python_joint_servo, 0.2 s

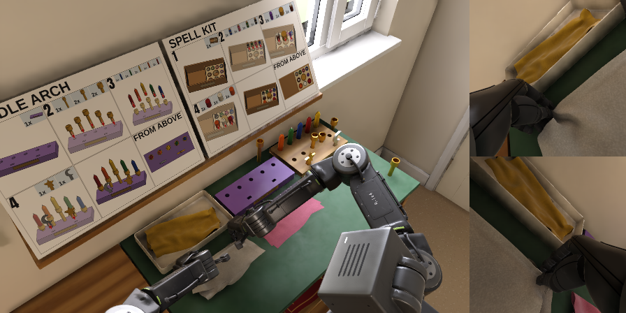R joints 99 33 -123 109 50 -58 94, 524 -105 14, -7 0 -100, 100 -1 -7, 0, tips 13 31 105, 18 44 106, 3 42 106, -10 39 103, -24 40 92. L joints 99 28 -122 108 51 -59 97, 521 75 15, -7 0 -100, -100 1 7, 0, tips 12 -48 101, 20 -52 108, 5 -28 99, -11 -38 102, -23 -40 92. Torso joints 650. Base. Camera 23 340 1091, 52 -46 -72, -66 -75 0
right.servo_j([1.731, 0.568, -2.142, 1.896, 0.879, -1.013, 1.648])
right.gripper.move(0.000)
right.move_thumb(0.013, 0.031, 0.105)
right.move_index(0.018, 0.044, 0.106)
right.move_middle(0.003, 0.042, 0.106)
right.move_ring(-0.010, 0.039, 0.103)
right.move_little(-0.024, 0.040, 0.092)
left.servo_j([1.730, 0.486, -2.134, 1.880, 0.890, -1.031, 1.692])
left.gripper.move(0.000)
left.move_thumb(0.012, -0.048, 0.101)
left.move_index(0.020, -0.052, 0.108)
left.move_middle(0.005, -0.028, 0.099)
left.move_ring(-0.011, -0.038, 0.102)
left.move_little(-0.023, -0.040, 0.092)
torso.move(0.650)
base.move(0.000, 0.000, 0.000)

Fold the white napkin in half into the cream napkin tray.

right.servo_j([1.728, 0.568, -2.144, 1.895, 0.875, -1.012, 1.649])
right.move_thumb(0.020, 0.074, 0.076)
right.move_index(0.015, 0.019, 0.092)
right.move_middle(0.005, 0.027, 0.097)
right.move_ring(-0.010, 0.038, 0.103)
right.move_little(-0.023, 0.041, 0.092)
left.servo_j([1.726, 0.485, -2.138, 1.876, 0.891, -1.031, 1.690])
left.move_thumb(0.020, -0.080, 0.076)
left.move_index(0.015, -0.020, 0.092)
left.move_middle(0.005, -0.027, 0.098)
left.move_ring(-0.010, -0.039, 0.102)
